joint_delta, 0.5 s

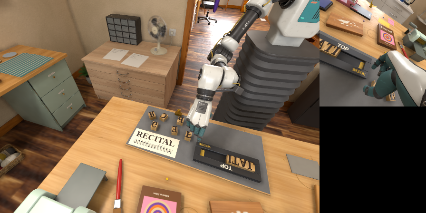R joints 20 30 85 25 -68 17, 542 -433 76, 3 12 -99, 96 -29 0, 32, tips 15 14 124, 15 79 125, 7 43 74, -10 41 65, -21 40 59. Torso joints 458. Base. Camera 908 -552 559, -70 -9 -70, -15 99 2

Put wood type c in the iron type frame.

R453488486169463486499t500499500i500500500m500500500r500500501l500499501 B500500500
